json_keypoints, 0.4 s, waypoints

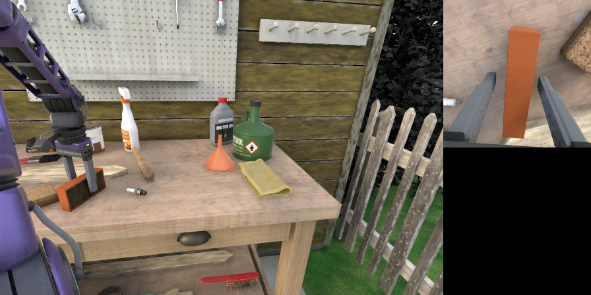R 481 42 43, 1 0 -100, 58 82 0, 54. Camera -159 -137 379, 87 -32 -36, -34 -94 2
{"arm": {"points": [480.5, 42.0, 162.7, 460.0, 11.7, 42.6, 502.6, 72.3, 42.9]}}

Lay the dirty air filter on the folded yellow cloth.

{"arm": {"points": [479.8, 42.4, 162.6, 461.6, 15.4, 42.5, 499.6, 69.4, 42.7]}}
